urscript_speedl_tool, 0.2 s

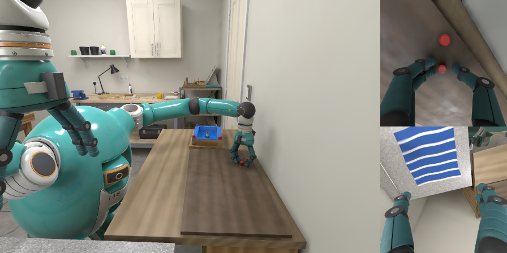R -199 144 260, 0 100 0, 25 0 97, 126, tips 0 -75 146, 12 74 147, -12 74 147. L 230 425 821, 0 100 0, 67 0 -74, 32, tips 0 25 146, 12 -24 147, -12 -24 146. Base. Camera 454, 0 30 95, 100 0 0

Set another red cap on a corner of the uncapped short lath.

speedl(in_tool([0.000, 0.000, 0.000, 0.00, 0.00, 0.00]), a=5) # right
rq_move(0) # right
set_thumb([0.000, 0.000, 0.000]) # right
set_index([0.000, 0.000, 0.000]) # right
set_middle([0.000, 0.000, 0.000]) # right
speedl(in_tool([0.000, 0.000, 0.000, 0.00, 0.00, 0.00]), a=5) # left
rq_move(202) # left
set_thumb([0.000, -0.028, 0.001]) # left
set_index([0.000, 0.021, 0.000]) # left
set_middle([0.000, 0.021, 0.000]) # left
set_base([0.000, 0.000, 0.00])
